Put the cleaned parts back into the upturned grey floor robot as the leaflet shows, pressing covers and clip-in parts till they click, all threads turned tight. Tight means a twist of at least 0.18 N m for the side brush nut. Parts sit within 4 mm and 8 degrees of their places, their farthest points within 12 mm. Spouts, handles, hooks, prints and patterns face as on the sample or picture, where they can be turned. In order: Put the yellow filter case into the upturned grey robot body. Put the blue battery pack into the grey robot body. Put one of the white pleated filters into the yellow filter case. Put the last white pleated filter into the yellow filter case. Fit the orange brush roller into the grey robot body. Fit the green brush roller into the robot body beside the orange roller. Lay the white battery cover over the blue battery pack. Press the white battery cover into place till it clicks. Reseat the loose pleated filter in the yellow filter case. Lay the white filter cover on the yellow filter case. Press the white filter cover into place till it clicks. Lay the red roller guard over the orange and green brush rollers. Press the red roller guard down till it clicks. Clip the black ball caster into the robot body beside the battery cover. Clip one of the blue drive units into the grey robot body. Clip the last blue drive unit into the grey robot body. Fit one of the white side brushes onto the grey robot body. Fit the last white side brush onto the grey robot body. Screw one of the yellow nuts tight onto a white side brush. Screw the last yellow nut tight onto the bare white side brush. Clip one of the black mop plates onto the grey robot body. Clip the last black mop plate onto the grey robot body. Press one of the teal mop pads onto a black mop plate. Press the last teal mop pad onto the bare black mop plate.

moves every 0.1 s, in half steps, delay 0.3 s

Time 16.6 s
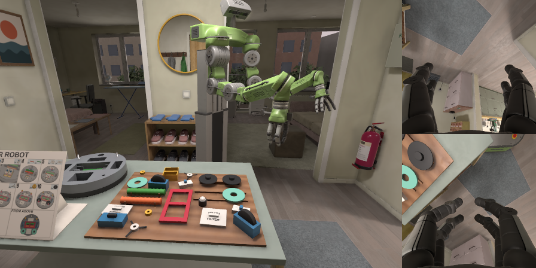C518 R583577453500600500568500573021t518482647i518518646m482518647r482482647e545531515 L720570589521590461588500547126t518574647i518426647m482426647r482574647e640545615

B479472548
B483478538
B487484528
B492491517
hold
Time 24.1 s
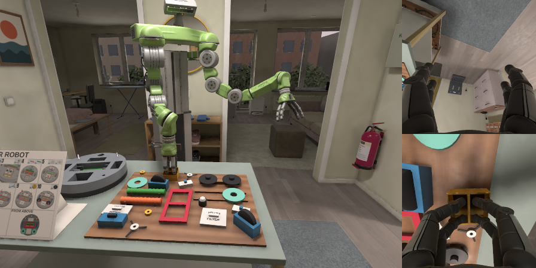C518 R460614460500600500502500600009t518488647i518513647m482512647r482488647e437548531 L635571534511590458597500526126t518574647i518426647m482426647r482574647e559544580

Rt500504498i500494497m500493497r500507497
Rt500512493i500482490m500481489r500519489
Rt500519488i500471482m500470481r500529481
Rt500521488i500470482m500469480r500531480
R499498496
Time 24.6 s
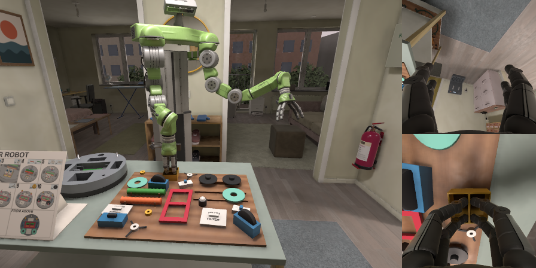C518 R460614460500600500502500600001t518492647i518509647m482509648r482492647e437547531 L635571534511590458597500526126t518574647i518426647m482426647r482574647e559544580

R499470496
R499440496
R493418490
R482412483
R468426471501506502500
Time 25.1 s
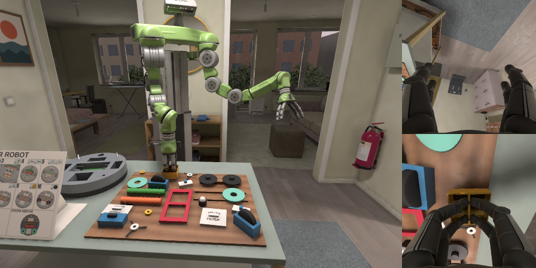C518 R460609460500600500502500600000t518493646i518508646m482508646r482493646e436547531 L635571534511590458597500526126t518574647i518426647m482426647r482574647e559544580

R460446463501516502500
R455466456501526502500e498490484 Le504496509
R451482454501532502500
R440492450500536500500
R431500445500538500500e491486474
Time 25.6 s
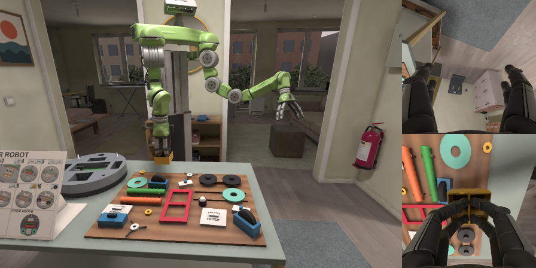C518 R453589455500600499510501599000t518493646i518508646m482508646r482493646e436539527 L635571534511590458597500526126t518574647i518426647m482426647r482574647e559544580

R425504444500538500500
R422504446500538500500
R420506453501538502500
R419504459500538503500
R418504464498538501500
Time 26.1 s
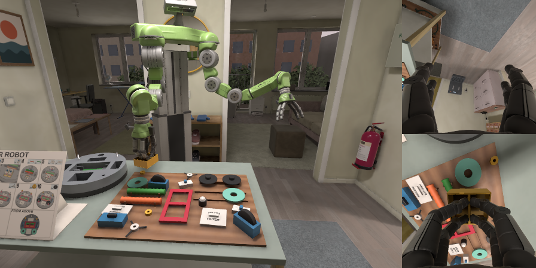C518 R435587442500600500544500590000t518493646i518508646m482508646r482493646e434538516 L635571534511590458597500526126t518574647i518426647m482426647r482574647e559544580

R417504473498538501500
R414506482498538501500
R413506488500538500500
R411504495500536500500
R408504504500536503500
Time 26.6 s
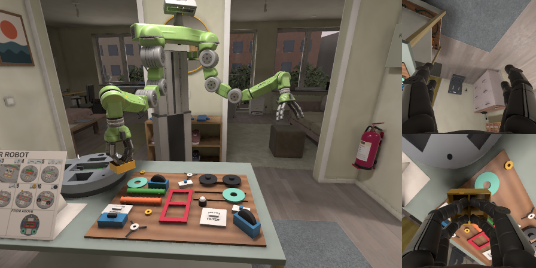C518 R413587433500600500573500568000t518493646i518508646m482508646r482493646e427537505 L635571534511590458597500526126t518574647i518426647m482426647r482574647e559544580

R408506514500538503500
R407506520501538502500
R406504521500538500500
R410506520500538500500
R425512517501534502500
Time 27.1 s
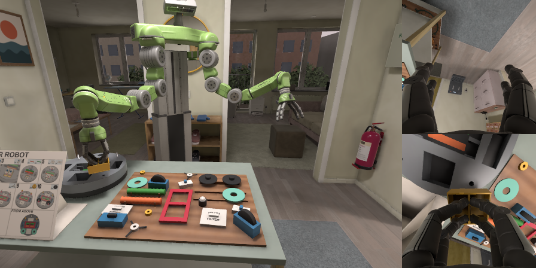C518 R388587435500600500592500539000t518493646i518508646m482508646r482493646e418537502 L635571534511590458597500526126t518574647i518426647m482426647r482574647e559544580

R443520510501530502500
R458540507501518502500
R468556504
R482542499
R492518496498500501500
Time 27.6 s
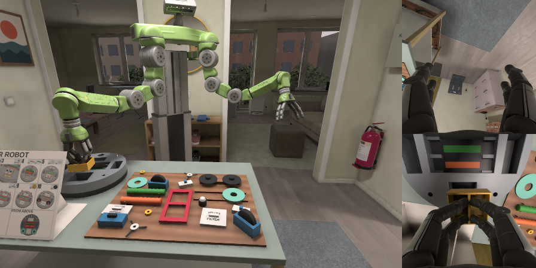C518 R368589441500600500600500508000t518493646i518508646m482508646r482493646e409537502 L634571534511590458597500526126t518574647i518426647m482426647r482574647e559544580

hold
hold
hold
R499506496
R499510496
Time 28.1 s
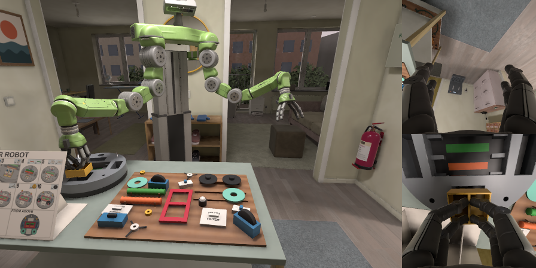C518 R365595442500600500600500507000t518493646i518508646m482508646r482493646e408539502 L635571534511590458597500526126t518574647i518426647m482426647r482574647e559544580

R498516497500498497500
R498520497
R496522495
R496526495500498500500
R496526495
R499522496
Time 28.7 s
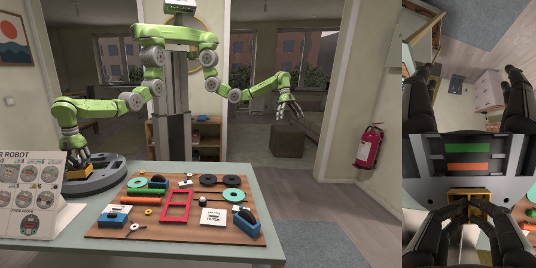C518 R365597442501600500600499508000t518493646i518508646m482508646r482493646e407540502 L635571534511590458597500526126t518574647i518426647m482426647r482574647e559544580

hold
hold
hold
R498520494
R498532494
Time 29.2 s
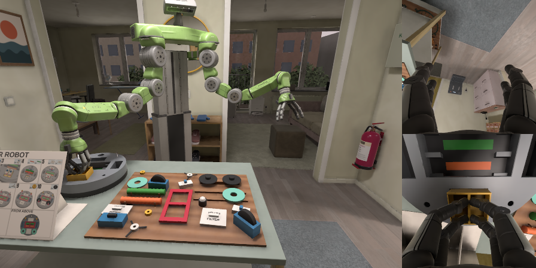C518 R365601442501600500600499509000t518493646i518508646m482507646r482493646e407541502 L634571534511590458597500526126t518574647i518426647m482426647r482574647e559544580

R499536496
R499532496
R499530496
R499524496
R499516496
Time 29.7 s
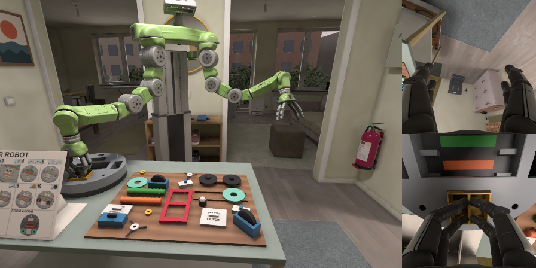C518 R365606442501600500600499509000t518493646i518508646m482507646r482493646e407542502 L635571534511590458597500526126t518574647i518426647m482426647r482574647e559544580

hold
hold
Rt500510495i500485493m500484492r500516492
Rt500501500i500499500m500499500r500501500
Rt500499500i500501500m500501500r500499500
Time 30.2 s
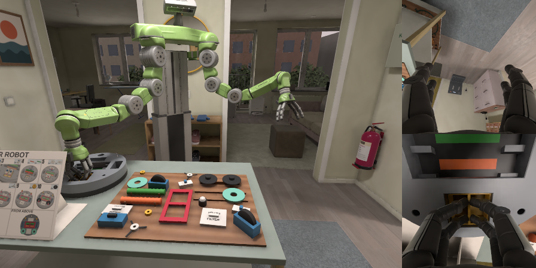C518 R365610442501600500600499509000t518492646i518509646m482508646r482492646e407544502 L635571534511590458597500526126t518574647i518426647m482426647r482574647e559544580

Rt500499500i500501500m500501500r500499500
Rt500498499i500501499m500501499r500499499
Rt500498499i500502499m500502499r500498499
Rt500495500i500505500m500506500r500495500
Rr500495500
R496506495i500503501m500504501
Rr500499500
R502486493
